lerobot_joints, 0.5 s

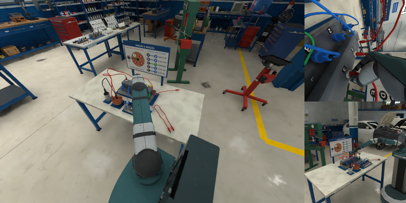R joints 51 70 48 10 -51, 558 -654 931, -12 -60 -79, 97 -22 2, 0, tips 12 37 123, 16 60 125, 7 45 63. Torso joints 674. Base. Head -61 46. Camera -23 105 1626, 34 -60 -72, -87 -49 0
{"j1.pos": 51.5, "j2.pos": 70.1, "j3.pos": 48.4, "j4.pos": 9.9, "j5.pos": -51.4, "grip.pos": 0, "thumb_x.pos": 11.5, "thumb_y.pos": 36.8, "thumb_z.pos": 123.3, "index_x.pos": 15.6, "index_y.pos": 59.6, "index_z.pos": 125.3, "middle_x.pos": 6.6, "middle_y.pos": 44.6, "middle_z.pos": 63.1, "t1.pos": 673.6, "forward.pos": 0.0, "left.pos": 0.0, "turn_left.pos": 0.0, "pan.pos": -60.6, "tilt.pos": 46.1}

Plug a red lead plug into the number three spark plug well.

{"j1.pos": 51.5, "j2.pos": 69.4, "j3.pos": 49.5, "j4.pos": 9.4, "j5.pos": -51.4, "grip.pos": 0, "thumb_x.pos": 11.1, "thumb_y.pos": 35.3, "thumb_z.pos": 123.3, "index_x.pos": 15.5, "index_y.pos": 60.8, "index_z.pos": 125.9, "middle_x.pos": 6.5, "middle_y.pos": 44.6, "middle_z.pos": 63.1, "t1.pos": 672.7, "forward.pos": 0.0, "left.pos": 0.0, "turn_left.pos": 0.0, "pan.pos": -60.6, "tilt.pos": 46.1}
